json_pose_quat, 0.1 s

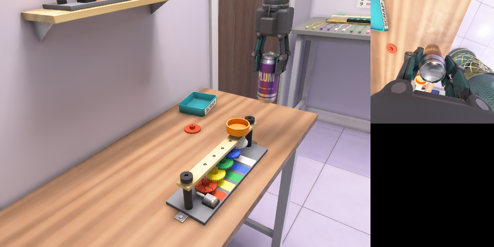R 686 -211 227, 0 1 -100, -99 -16 0, 50. Camera 294 456 488, 65 -57 -50, -69 -72 -6
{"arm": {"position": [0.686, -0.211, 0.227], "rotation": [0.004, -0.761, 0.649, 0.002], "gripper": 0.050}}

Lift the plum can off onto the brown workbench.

{"arm": {"position": [0.689, -0.238, 0.186], "rotation": [0.002, -0.761, 0.649, 0.001], "gripper": 0.048}}
